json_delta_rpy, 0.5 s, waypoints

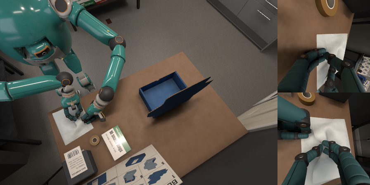R 552 24 28, 48 -29 -83, 3 -94 35, 0, tips 0 -7 146, 12 4 147, -12 4 148. L 598 73 17, 6 -68 -73, 7 -72 69, 0, tips 0 7 145, 12 -2 146, -12 -2 146. Base. Camera 881 235 808, -35 20 -92, 47 88 1

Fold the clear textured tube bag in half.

{"right": {"position": {"x": -1.0, "y": 17.2, "z": 17.4}, "rotation": {"roll": -3.0, "pitch": -0.2, "yaw": 4.5}, "thumb": {"thumb_x": 0.0, "thumb_y": 14.0, "thumb_z": -6.7}, "index": {"index_x": 0.0, "index_y": -11.0, "index_z": -5.5}, "middle": {"middle_x": 0.0, "middle_y": -11.6, "middle_z": -5.1}}, "left": {"position": {"x": -0.6, "y": 0.2, "z": -1.4}, "rotation": {"roll": 0.0, "pitch": 0.1, "yaw": 0.0}, "thumb": {"thumb_x": 0.0, "thumb_y": -8.7, "thumb_z": -4.6}, "index": {"index_x": 0.0, "index_y": 10.1, "index_z": -3.5}, "middle": {"middle_x": 0.0, "middle_y": 10.1, "middle_z": -3.5}}, "base": {"forward": 0.0, "left": 0.1, "turn_left": 0.0}}
